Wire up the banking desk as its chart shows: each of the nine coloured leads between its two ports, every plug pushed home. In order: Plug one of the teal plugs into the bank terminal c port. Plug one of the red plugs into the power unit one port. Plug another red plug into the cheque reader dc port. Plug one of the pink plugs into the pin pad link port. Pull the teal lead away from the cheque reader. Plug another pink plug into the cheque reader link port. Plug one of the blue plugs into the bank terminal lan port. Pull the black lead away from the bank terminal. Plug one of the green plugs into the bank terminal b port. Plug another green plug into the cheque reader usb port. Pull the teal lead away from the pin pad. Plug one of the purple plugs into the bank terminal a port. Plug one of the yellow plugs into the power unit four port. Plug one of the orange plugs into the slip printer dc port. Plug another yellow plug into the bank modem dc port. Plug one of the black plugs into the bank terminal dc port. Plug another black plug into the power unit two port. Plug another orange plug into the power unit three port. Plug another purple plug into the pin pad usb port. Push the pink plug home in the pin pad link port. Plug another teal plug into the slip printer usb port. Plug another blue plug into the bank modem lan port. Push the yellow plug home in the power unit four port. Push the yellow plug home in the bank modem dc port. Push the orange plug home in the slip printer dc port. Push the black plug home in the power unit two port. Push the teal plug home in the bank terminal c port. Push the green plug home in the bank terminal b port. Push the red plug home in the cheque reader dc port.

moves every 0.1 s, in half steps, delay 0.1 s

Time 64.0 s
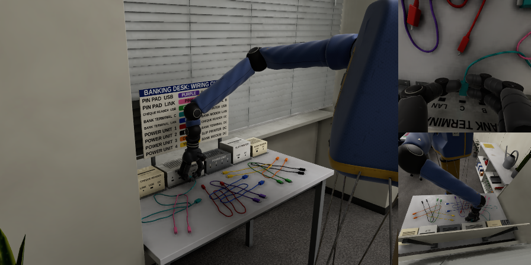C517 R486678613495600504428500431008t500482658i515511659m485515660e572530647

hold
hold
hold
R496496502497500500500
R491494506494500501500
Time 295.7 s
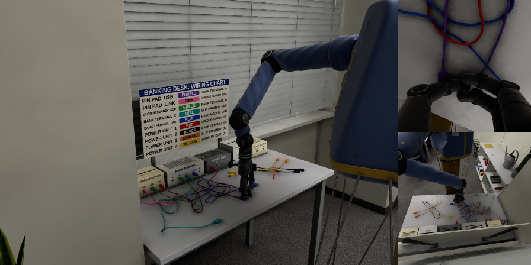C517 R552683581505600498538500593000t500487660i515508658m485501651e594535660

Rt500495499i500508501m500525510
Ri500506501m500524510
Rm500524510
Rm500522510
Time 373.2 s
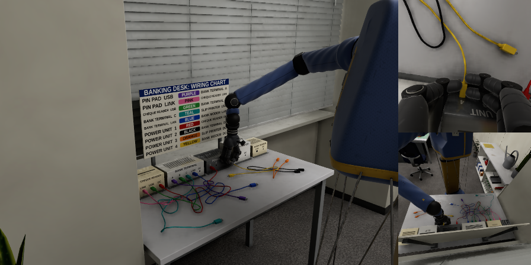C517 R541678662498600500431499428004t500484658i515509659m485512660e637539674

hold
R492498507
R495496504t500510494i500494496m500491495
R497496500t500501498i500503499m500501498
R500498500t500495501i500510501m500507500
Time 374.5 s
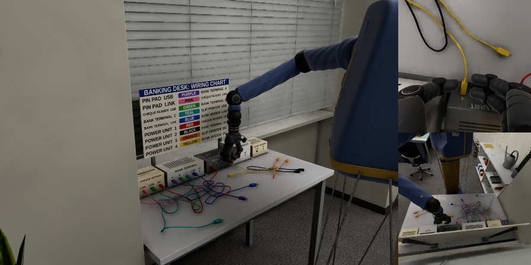C517 R544672661497600501429499429021t500477659i515521660m485521660e641535675

R588468536504542498500i500501500
R605468546505552496500
R618476553505560496500e599482501
R621486555505562496500e597484497
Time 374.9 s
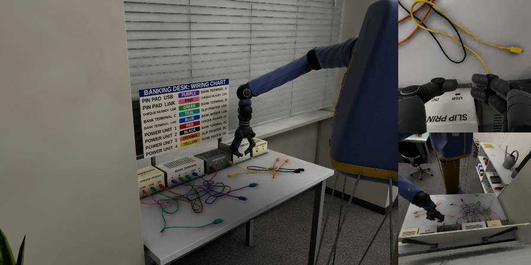C517 R561666668499600505412502453025t500475659i515523660m485523660e659532677

R620496553505562494500e586488495
R618502553505560494500
R609508552505556494500
R600514547503550492500
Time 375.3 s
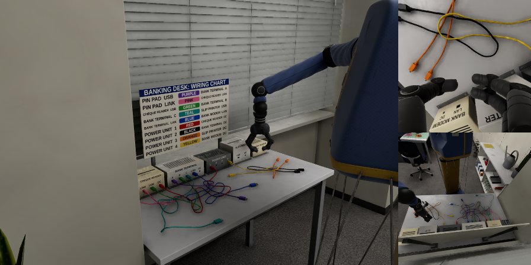C517 R587665680505600507400505497025t500475659i515523660m485523660e679529676

R584520538502542494500
R572520531501536496500
R559518524502530497500
R544512518502522497500
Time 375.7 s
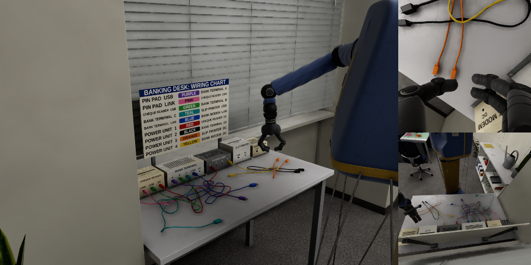C517 R606669690511599506405509530025t500475659i515523660m485523660e690529674

R529508512502514497500
R518504506501508498500
hold
hold
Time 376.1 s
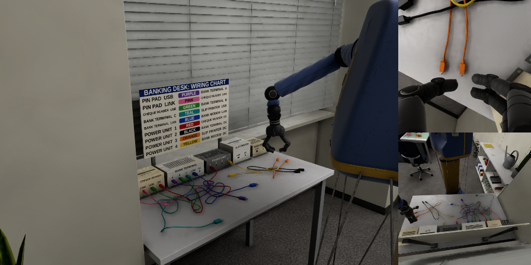C517 R613672693514599505410510541025t500475659i515523660m485523660e693529673

R500496497500500500500
hold
hold
R500502493
R500508487
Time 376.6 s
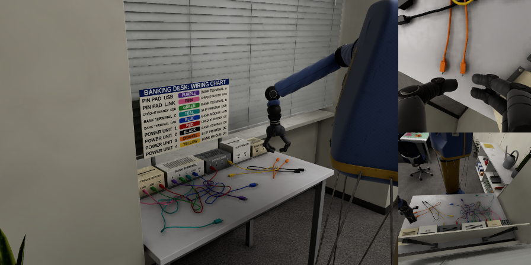C517 R614672693514599505410510542025t500475659i515523660m485523660e693529673

R498518476500500503500
R497528470502498504500
R497532470502498504500
R499530474502500504500
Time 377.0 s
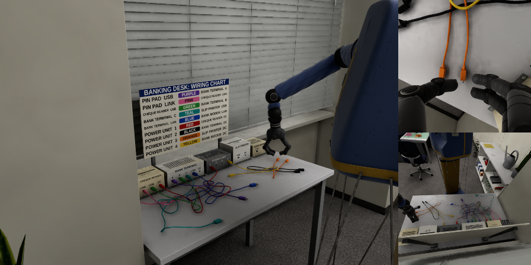C517 R613677689513599506409509541025t500475659i515523660m485523660e692530673

R499526484e490502503
R500524493
R500516497
R502510497
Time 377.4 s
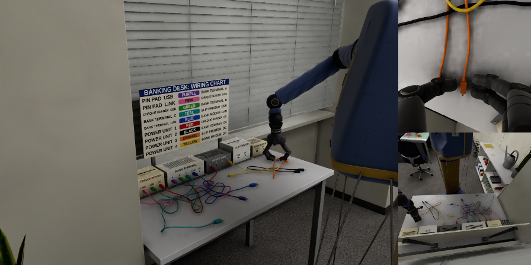C517 R612683686511599507409507541025t500475659i515523660m485523660e690531674

R502510497
R502508497500500503500t500506500i500495500m500495500
Rt500506501
Rm500495500
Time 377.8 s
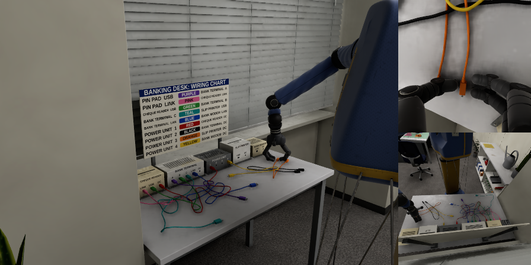C517 R612684686512599506409508541024t500476658i515522660m485523660e689532674

Rt500503501i500495500m500495500
Rt500503501i500495500m500495500
Rt500503501m500495500
Rt500503501i500496501m500495500
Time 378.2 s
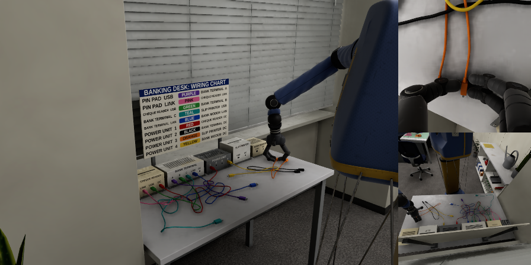C517 R612684686512599505409509541011t500482658i515516659m485516660e688532674

R506506495t500497501i500496501m500501500
Rt500501500i500499500m500498499
Rt500507496i500495497m500493496
Rt500513493i500491495m500488494
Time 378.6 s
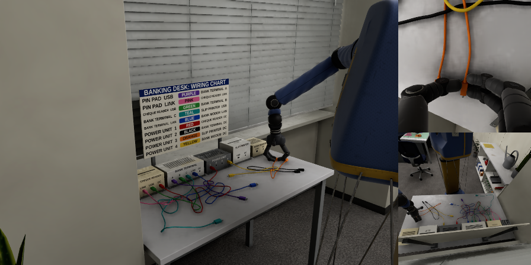C517 R612684686511599506409507541008t500483658i515513659m485515660e689532674

Rt500513493i500490495m500487494
Rm500487494
hold
hold
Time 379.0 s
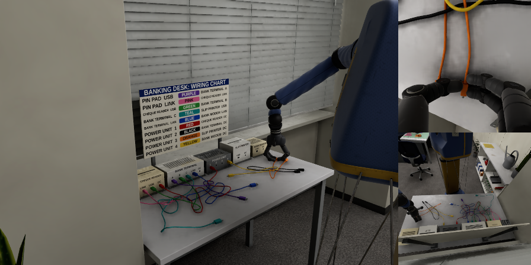C517 R612684686511599506409507541005t500486657i515512658m485514660e689532674

Rt500512493
hold
hold
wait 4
R502496497
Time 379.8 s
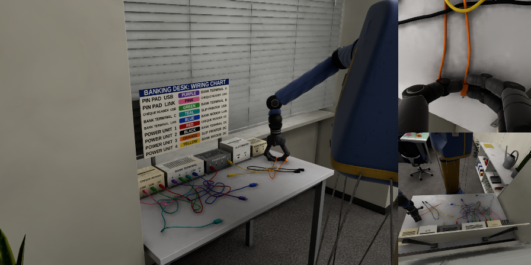C517 R612684686510599506409507541005t500486657i515512658m485514660e689532674

R502484497
R501464498t500511494i500491496m500488494
R498446499500498500500t500509496i500493497m500490495
R494438495500494500500
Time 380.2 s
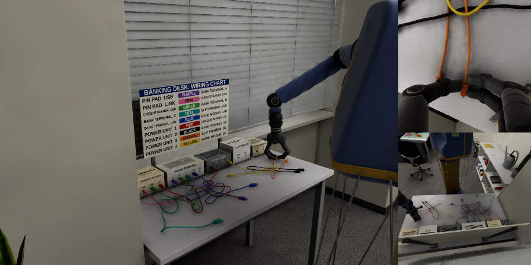C517 R612680686510599506409507541005t500485657i515512659m485514660e691531673

R489444494500488500500t500510495i500492497m500489495
R476462489500476500500t500511494i500491496m500488494
R464478488502464501500t500513493i500490495m500487494
R449490484502450501500t500514492i500489494m500486493
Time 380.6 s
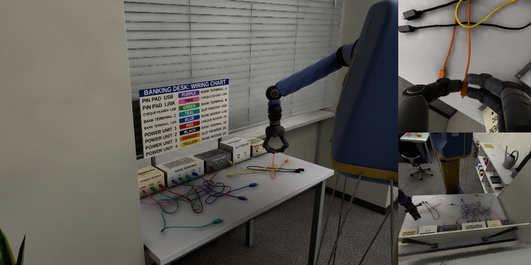C517 R608670685509599508404506528005t500485658i515512659m485514660e694528673

R440494480502438501500
R434498478502434501500e458504509
R434498478500434503500e462504507
R436500479500434503500e465504506
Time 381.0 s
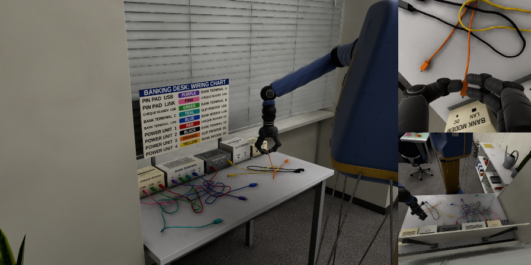C517 R595670682503599511402505483004t500485658i515511659m485514661e687529674

R443502480500436503500e466506505
R448504483500444503500
R453506490500454503500
R456512499500466503500
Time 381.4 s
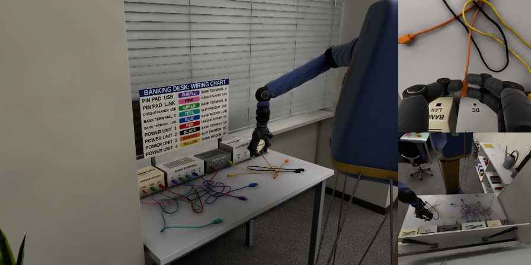C517 R582671678497599511418504442004t500485658i515511659m485514661e680530675

R462518511500478503500
R468520519499490502500
R477518520499496502500t500513493i500490495m500487493
R485512516t500512493i500491495
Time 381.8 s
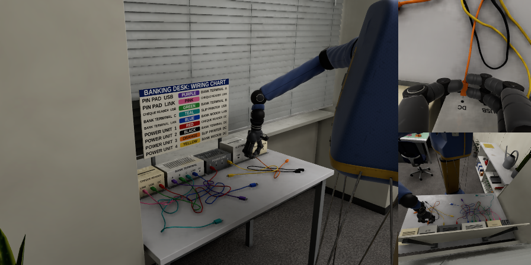C517 R574676681495599509427503431004t500485658i515511659m485514661e673532676

R491506508t500510495i500493497m500489495
R496500502
hold
Ri500492496
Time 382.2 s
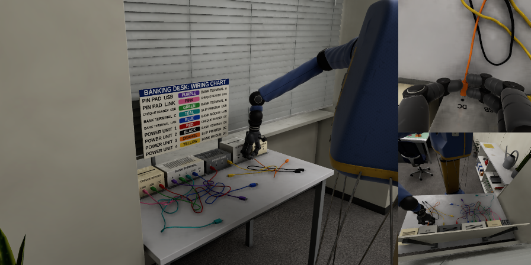C517 R572677684494599509428502431005t500485658i515511660m485514661e670533676

hold
hold
R499496502497498498500
R496496505493498492500
R494494505493498492500
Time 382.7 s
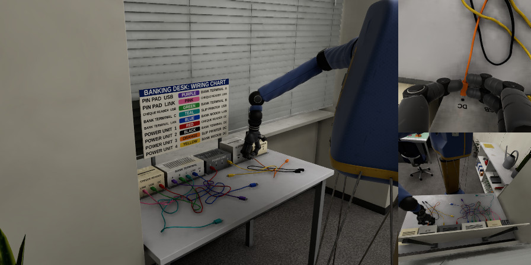C517 R572677684495600508428502430005t500485658i515511660m485514661e670534676

R492494504492498494500t500511494m500488494
R492496504495498496500m500489494
R492496507
R492496511e482498501
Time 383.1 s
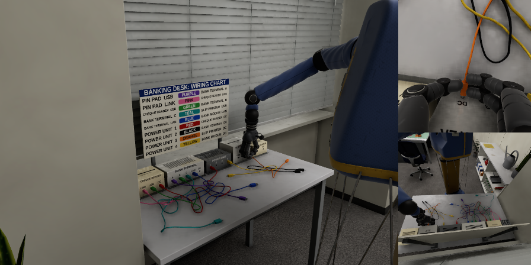C517 R571677685499600503429502429004t500485658i515511660m485514661e665534677

R488496513t500513493i500490495m500487493
R486496515t500514491i500489494m500486492
R486496515m500485492
hold
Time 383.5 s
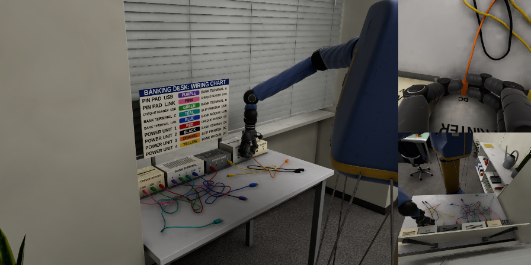C517 R570677687499600503429502429004t500486658i515511660m485514661e663533677

R491496508t500514491
hold
hold
hold
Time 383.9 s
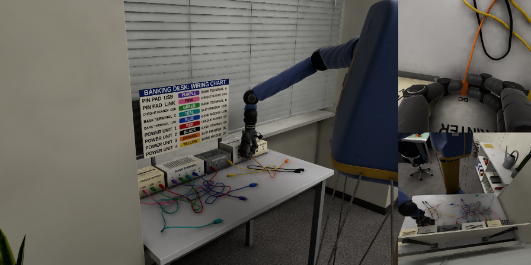C517 R570677687499600503429502429004t500486658i515512660m485514661e662534677

hold
hold
hold
hold
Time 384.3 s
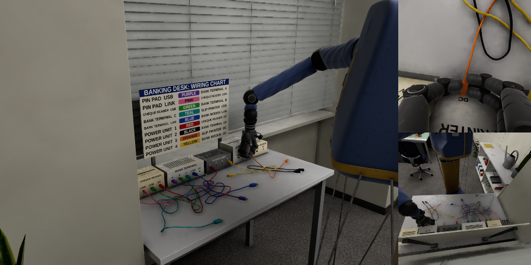C517 R569677687499600503429502429004t500486658i515512660m485514661e662534677

hold
hold
R494496505
R496496502t500510494i500493496m500490494
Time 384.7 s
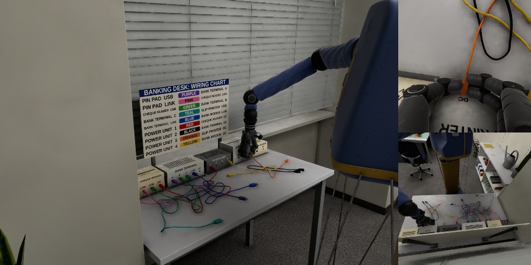C517 R569677687499600504429502429004t500486658i515512660m485514661e662534677

R499496502t500501498i500501499m500499497
R500496500t500493501i500508501m500506499
Rt500492501i500509501m500506499
Rt500492501i500509501m500506500
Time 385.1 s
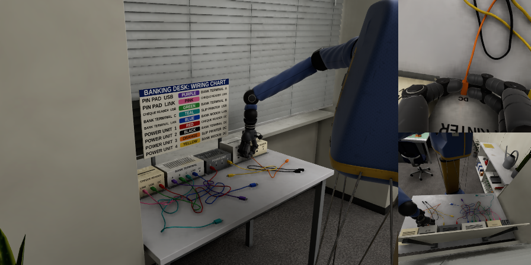C517 R569677688499600504429502429010t500483658i515515660m485517660e663533677

R502486494t500496500i500504500m500505500
R504476491t500499500m500504500
R510470480500498500500m500501500
R510468467500492500500t500498500i500502500m500501500
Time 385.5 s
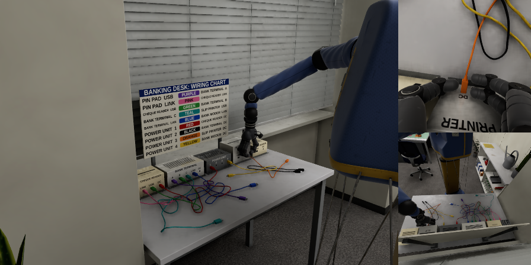C517 R570675687499600504429502429022t500477659i515521660m485522660e664533677

R492468451502478501500t500498500
R469470434502462501500
R448474419502446501500e459496502
R435478406500434503500e449494502
